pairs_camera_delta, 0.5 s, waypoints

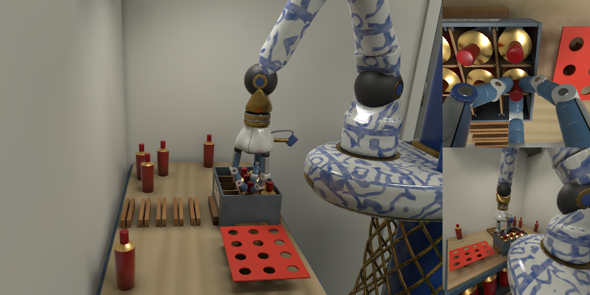R 71 91 907, -7 96 28, -38 23 -90, 10, tips 0 -13 146, 11 6 146, -12 7 146. Base. Camera 485, 4 -95 -31

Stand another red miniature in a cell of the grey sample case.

position x=+0 y=-2 z=-1 rotation rx=-0.1 ry=+0.0 rz=+0.1 grip=+9 thumb thumb_x=+0 thumb_y=-6 thumb_z=+0 index index_x=+6 index_y=+3 index_z=+0 middle middle_x=-5 middle_y=+3 middle_z=+0 | base forward=+0 left=+0 turn_left=+0.0
